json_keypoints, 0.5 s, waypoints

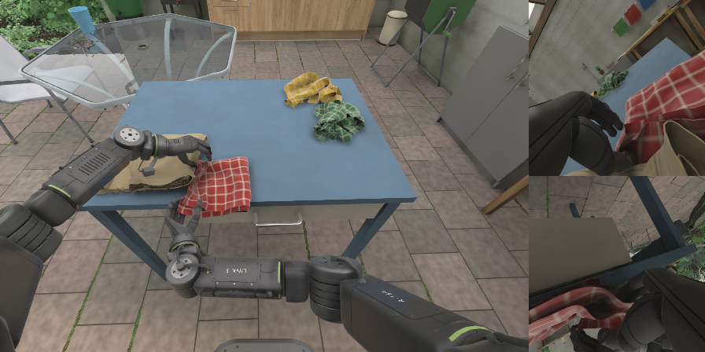R 474 193 819, 96 -24 15, 28 84 -46, 31, tips 13 18 105, 17 61 106, 3 60 105, -10 61 102, -23 63 91. L 618 190 831, 16 -38 -91, -37 83 -41, 28, tips 13 -19 104, 17 -60 106, 3 -60 105, -11 -59 102, -23 -61 92. Base. Head 0 50. Camera 131 2 1344, 64 0 -77, 0 -100 0
{"right": {"points": [358.7, 222.2, 800.7, 466.7, 172.1, 830.3, 481.0, 214.6, 806.8], "thumb": [12.8, 17.5, 104.6], "index": [17.2, 61.0, 105.6], "middle": [3.4, 60.5, 105.3], "ring": [-10.2, 60.8, 102.0], "little": [-23.3, 63.0, 91.4]}, "left": {"points": [598.4, 235.8, 940.6, 609.2, 210.3, 821.4, 627.1, 170.0, 841.5], "thumb": [12.7, -18.8, 104.3], "index": [17.5, -60.0, 105.5], "middle": [3.4, -59.6, 105.4], "ring": [-10.6, -59.4, 102.1], "little": [-23.4, -61.1, 91.6]}, "base": [0.0, 0.0, 0.000], "head": [0.001, 0.871]}

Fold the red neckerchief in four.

{"right": {"points": [357.7, 227.9, 801.4, 465.7, 177.3, 830.0, 480.0, 220.4, 807.1], "thumb": [13.0, 17.2, 104.0], "index": [17.4, 61.4, 106.0], "middle": [3.1, 60.3, 105.6], "ring": [-10.7, 60.3, 101.9], "little": [-23.3, 63.3, 91.3]}, "left": {"points": [599.4, 238.1, 943.4, 608.2, 216.9, 823.2, 626.4, 176.2, 841.4], "thumb": [12.7, -18.4, 104.2], "index": [17.6, -59.8, 105.4], "middle": [3.5, -59.8, 105.4], "ring": [-10.6, -59.9, 102.0], "little": [-23.5, -61.6, 91.6]}, "base": [0.1, -0.2, 0.000], "head": [0.001, 0.869]}
